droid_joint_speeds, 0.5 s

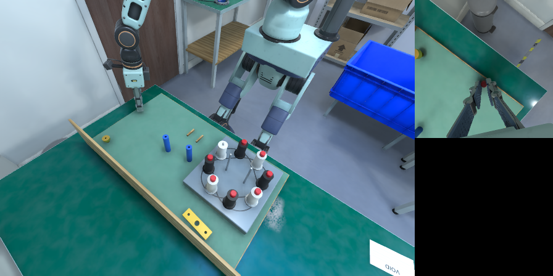R joints 34 56 -2 95 4 24 -1, 475 -315 37, 8 -6 -100, -61 -80 0, 15. Torso joints 308. Base. Camera 760 233 589, -49 -34 -80, -63 77 6

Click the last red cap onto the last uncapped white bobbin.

[-0.09, -0.33, 0.01, 0.23, -0.03, 0.09, -0.01, 1.00, 0.000, 0.000, 0.000, 0.000]
